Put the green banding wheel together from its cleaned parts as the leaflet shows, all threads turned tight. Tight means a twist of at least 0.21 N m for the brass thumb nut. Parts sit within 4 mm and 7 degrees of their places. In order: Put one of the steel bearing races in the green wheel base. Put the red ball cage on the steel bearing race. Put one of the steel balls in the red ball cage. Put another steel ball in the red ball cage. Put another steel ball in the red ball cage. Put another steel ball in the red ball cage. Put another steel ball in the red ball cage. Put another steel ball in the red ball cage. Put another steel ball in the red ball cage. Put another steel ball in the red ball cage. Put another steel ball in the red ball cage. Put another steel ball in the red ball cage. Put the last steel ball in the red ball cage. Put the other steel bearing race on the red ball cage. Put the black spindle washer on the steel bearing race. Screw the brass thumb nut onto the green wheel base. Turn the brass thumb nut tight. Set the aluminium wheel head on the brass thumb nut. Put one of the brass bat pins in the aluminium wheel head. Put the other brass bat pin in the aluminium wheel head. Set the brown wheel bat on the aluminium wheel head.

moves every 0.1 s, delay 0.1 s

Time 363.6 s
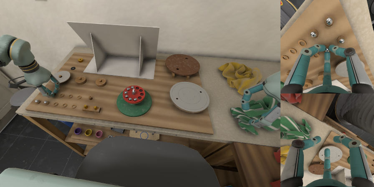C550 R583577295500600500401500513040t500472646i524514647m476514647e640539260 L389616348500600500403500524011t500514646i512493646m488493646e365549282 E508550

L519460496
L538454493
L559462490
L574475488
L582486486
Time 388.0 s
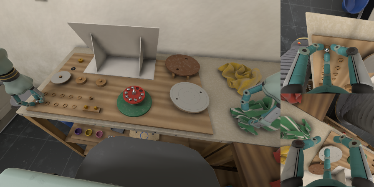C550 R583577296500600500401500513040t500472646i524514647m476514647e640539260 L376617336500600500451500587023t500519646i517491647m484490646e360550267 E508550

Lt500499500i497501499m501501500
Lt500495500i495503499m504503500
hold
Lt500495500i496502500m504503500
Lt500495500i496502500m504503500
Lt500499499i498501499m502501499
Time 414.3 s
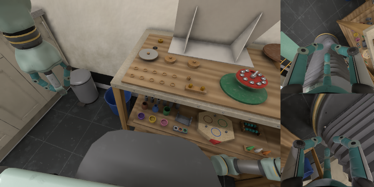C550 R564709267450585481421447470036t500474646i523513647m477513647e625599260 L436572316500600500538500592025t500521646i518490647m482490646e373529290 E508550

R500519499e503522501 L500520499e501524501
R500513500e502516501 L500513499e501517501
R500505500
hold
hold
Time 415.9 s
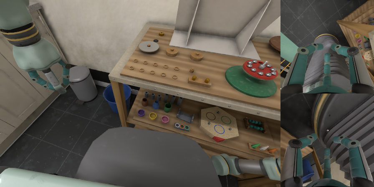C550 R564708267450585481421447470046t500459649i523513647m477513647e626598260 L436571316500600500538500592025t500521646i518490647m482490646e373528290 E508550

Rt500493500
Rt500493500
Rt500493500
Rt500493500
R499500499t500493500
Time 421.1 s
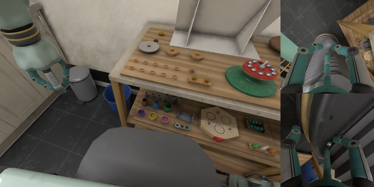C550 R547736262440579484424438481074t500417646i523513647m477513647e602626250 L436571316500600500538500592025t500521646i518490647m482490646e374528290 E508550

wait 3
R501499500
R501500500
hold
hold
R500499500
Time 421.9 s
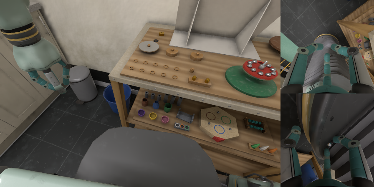C550 R547737262440579484424438481074t500417646i523513647m477513647e602627249 L436571316500600500538500592025t500521646i518490647m482490646e373528290 E508550

hold
hold
Ri498499501m502499501
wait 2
Ri498499500m502499500
Ri498499500m502499500
hold
Ri498499500m502499500
Ri498499500m502499500
hold
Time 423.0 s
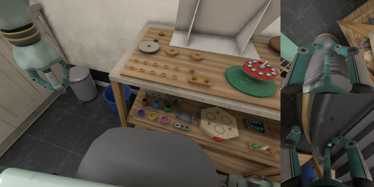C550 R547737262440579484424438481067t500417646i518510647m482510647e602627249 L436571316500600500538500592025t500521646i518490647m482490646e373528290 E508550

Ri498499500m502499500
Ri498499500m502499500
Ri498499500m502499500
Ri498499500m502499500
Ri498499500m502499500
Ri498499500m502499500
Ri498499500m502499500
Ri498499500m502499500
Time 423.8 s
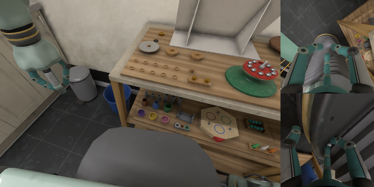C550 R547737262440579484424438481062t500417646i515508648m485509648e602627249 L436571316500600500538500592025t500521646i518490647m482490646e373528290 E508550

Ri498499500m502499500
hold
Ri498499500m502499500
hold
Ri497500500m503500500
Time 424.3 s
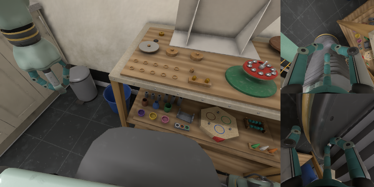C550 R547737262440579484424438481061t500417646i515508648m485508648e602627250 L436571316500600500538500592025t500521646i518490647m482490646e373528290 E508550

R500498499
R500497499
R502496499
R504496498
R507496497
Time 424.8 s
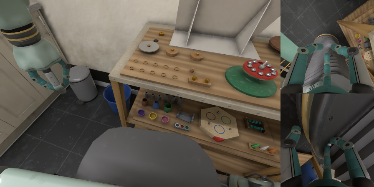C550 R548736262440579484424438481061t500417646i514509649m486509649e603626249 L436571316500600500538500592025t500521646i518490647m482490646e373528290 E508550

R508495496
R509495496
R509496497
R507497498
hold
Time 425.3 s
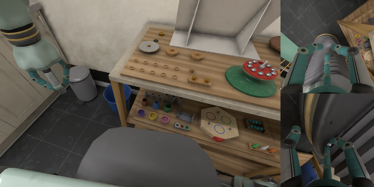C550 R551735260440579484424438481061t500417646i514509649m486509649e606624248 L436571316500600500538500592025t500521646i518490647m482490646e373528290 E508550

hold
hold
hold
hold
hold
hold
hold
hold
R500499499
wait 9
R500495500 L500495499
R500489500e500490501 L500489499e501491501
R500481500e500482501 L500481499e501482501
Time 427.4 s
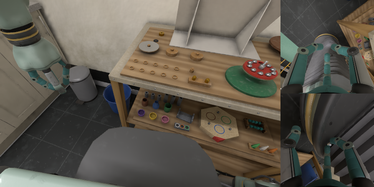C550 R551734260440579484424438481061t500417646i514509649m486509649e607624248 L436570316500600500538500592025t500521646i518490647m482490646e374528290 E508550

R500474500e499475501 L501473499e501474501
R500468500e503470502 L500468498e501471501
R500468499e504470502 L500467498e501471501
R501469499e503471501 L500469499e501472501
R500473499e500474500 L500472499e501473501
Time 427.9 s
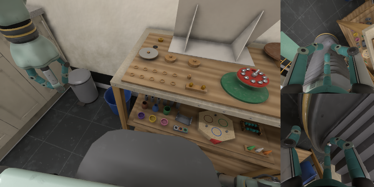C550 R551733260440579484424438481061t500417646i514509649m486509649e608624249 L436569316500600500538500592025t500521646i518490647m482490646e374528290 E508550

R500473500e500474500 L500473499e501474501
R499475500e498476500 L500475499e501475501
R499474500e498476500 L501475499e501475501
R500474499e499475501 L501474499e501474501
R500474499e500474501 L500473499e501475501
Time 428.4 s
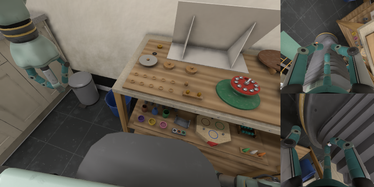C550 R551733260440579484424438481061t500417646i514509649m486509649e608623248 L436569316500600500538500592025t500521646i518490647m482490646e374527290 E508550

R500475499e499476501 L500474499e500476501
R500475500e499476500 L500475499e500476501
R500475500e499476500 L500475498e500476501
R500476500e498477500 L500476498e500476501
R500481499e493480499 L500481498e500479501
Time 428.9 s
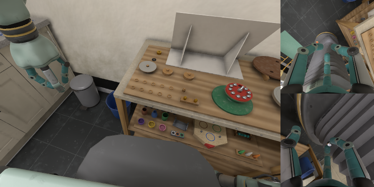C550 R551733260440579484424438481061t500417646i514509649m486509649e608624249 L436569316500600500538500592025t500521646i518490647m482490646e374528290 E508550

R500488499e493487499 L501488499e500486501
hold
hold
hold
R500498500
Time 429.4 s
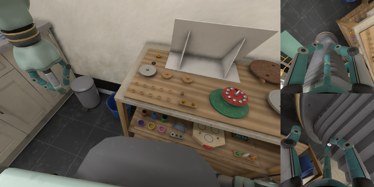C550 R551735260440579484424438481061t500417646i514509649m486509649e606624248 L436571316500600500538500592025t500521646i518490647m482490646e373528290 E508550

hold
hold
R503495500501500499500 L500498499
R507490500
R515481501501500497500
R522471502501501495500
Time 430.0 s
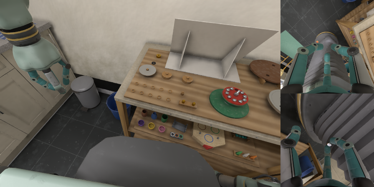C550 R553732260442580485423440480061t500417646i514509649m486509649e609622249 L436571316500600500538500592025t500521646i518490647m482490646e374528290 E508550

R529461502502501493500
R533455502502502493500
R535453501502502493500
R535452501501502493500
R535451500501502493500
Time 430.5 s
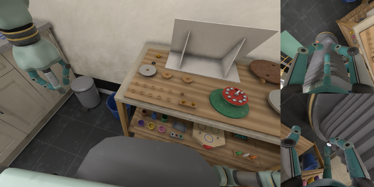C550 R565717262449585488417448480061t500417646i514509649m486509649e623607253 L436571316500600500538500592025t500521646i518490647m482490646e373528290 E508550

R535449498501502493500
R535447495501502493500
R535445492501503492500
R535444490501503492500
R535443489501503493500
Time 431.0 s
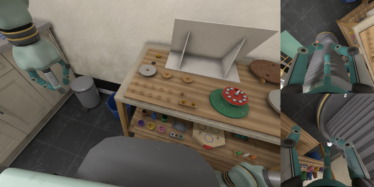C550 R581695261459591491411458482061t500417646i514509649m486509649e637585249 L436571316500600500538500592025t500521646i518490647m482490646e373528290 E508550

R535443490501503493500
R535443490501503493500
R534443490501503493500
R533442490501503493500
R531441491501504493500
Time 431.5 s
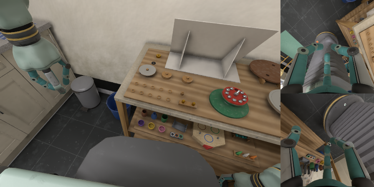C550 R598669256469595495406469486061t500417646i514509649m486509649e646560224 L436570316500600500538500592025t500521646i518490647m482490646e373528290 E508550

R530440491501505493500
R529439492501506494500
R528438493500507494500e486474446
R526437494500508494500e484476450
R524437495499509494500e484479456
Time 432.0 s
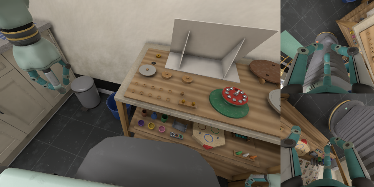C550 R610646254478597498403478493061t500417646i514509649m486509649e643548204 L436570316500600500538500592025t500521646i518490647m482490646e373528291 E508550

R523436496500509495500e483481462
R522436497500509495500e484482470
R522436497500509495500e485484475
R521435497499509494500e487484479
R521435500499510494500
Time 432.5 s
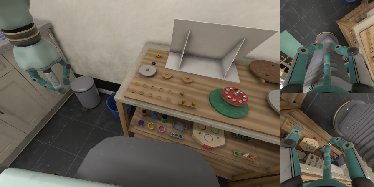C550 R620620253486599501401486506061t500417646i514509649m486509649e636540187 L436571317500600500538500592025t500521646i518490647m482490646e373528291 E508550

R520436504499510494500
R516438514500511494500
R512441526500512495500
R505450540499513496500
R500458551499514497500
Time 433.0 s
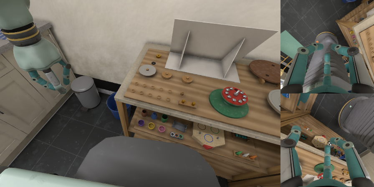C550 R627591259495600502403495524061t500417646i514509649m486509649e635533188 L436571317500600500538500592025t500521646i518490647m482490646e373528291 E508550

R494469560499513497500e531521576
R491476564499513497500e530537585
R489484562499512498500
R488488558500512499500e515554593
R486491556500512500500e505542587
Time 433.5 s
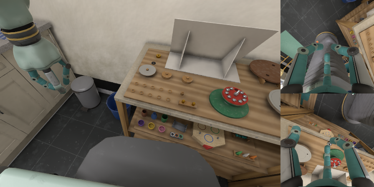C550 R625581282500600500408500540061t500417646i514509649m486509649e645543215 L436571316499600500538500592025t500521646i518490647m482490646e373528290 E508550

R484492559500512500500e497521580 Le500499500
R484493563500513499500e492503574
R484495565500513499500e489494568
R485497565500514499500e485490563 Le501501501
R485499564501514499500e482488559 Le501502501
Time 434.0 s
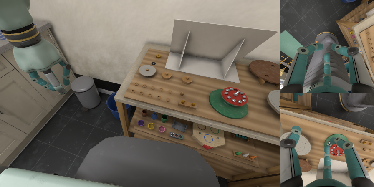C550 R618580311500600500418500558061t500417646i514509649m486509649e643552253 L436571316500600500538500592025t500521646i518490647m482490646e373528290 E508550

R486500564501514499500e479487556 Le501501501
R485499563501514500500e476485554
R486502558501513500500e476486547
R489508547501511500500e479491538
R492517533501508500500e485498526
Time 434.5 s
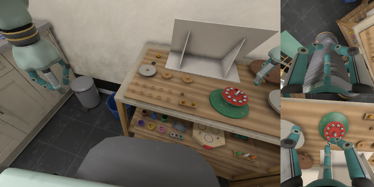C550 R613580335500600500430500571061t500417646i514509649m486509649e635546271 L436570316500600500538500592025t500521646i518490647m482490646e373528290 E508550

R496523519e492507514
R498527508e497512506
R500524502
R500518500
R500509499
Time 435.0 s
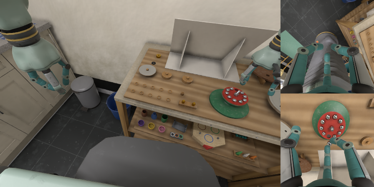C550 R611591342500600500434500575061t500417646i514509649m486509649e632549277 L436570316500600500538500592025t500521646i518490647m482490646e373528290 E508550

hold
hold
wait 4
R499498498
hold
hold
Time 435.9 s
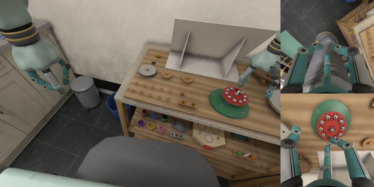C550 R611592342500600500434500575061t500417646i514509649m486509649e632550276 L436571316500600500538500592025t500521646i518490647m482490646e373528290 E508550

hold
R497500498
R493502497
R489504495
R486505494
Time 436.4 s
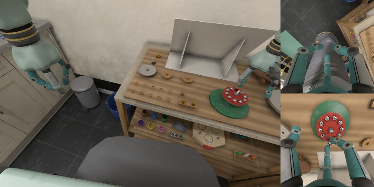C550 R610592341500600500434500575061t500417646i514509649m486509649e632550276 L436571316500600500538500592025t500521646i518490647m482490646e373528290 E508550

R484505493
R483505493
R483505494
R483505494
R484505494
